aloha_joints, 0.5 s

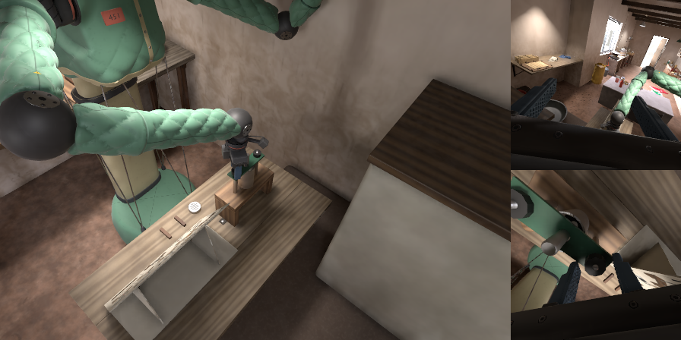R joints 95 29 -120 112 -97 63 32, 656 -41 252, -1 -1 -100, 78 -62 0, 48. L joints 47 44 9 108 -70 78 -20, 702 409 855, 41 -91 -7, -91 -42 0, 110. Torso joints 880. Camera 1096 -593 1084, -35 54 -76, 79 60 6
[0.814, 0.765, 0.164, 1.893, -1.228, 1.369, -0.345, 1.00, 1.666, 0.509, -2.095, 1.960, -1.685, 1.101, 0.554, 0.43, 0.880]

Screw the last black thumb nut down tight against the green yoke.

[0.811, 0.764, 0.165, 1.893, -1.228, 1.369, -0.347, 1.00, 1.693, 0.494, -2.130, 1.959, -1.671, 1.068, -0.538, 0.43, 0.882]
